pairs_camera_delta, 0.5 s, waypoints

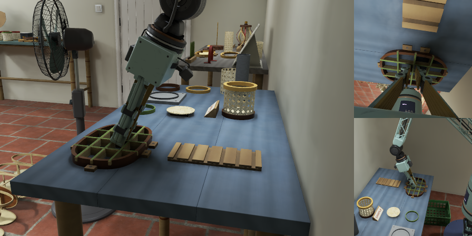R -131 38 784, -43 83 36, -22 29 -93, 18. Camera 310, 2 -95 -30

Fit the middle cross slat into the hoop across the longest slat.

position x=+1 y=-29 z=-9 rotation rx=-0.6 ry=+0.7 rz=-2.4 grip=+22
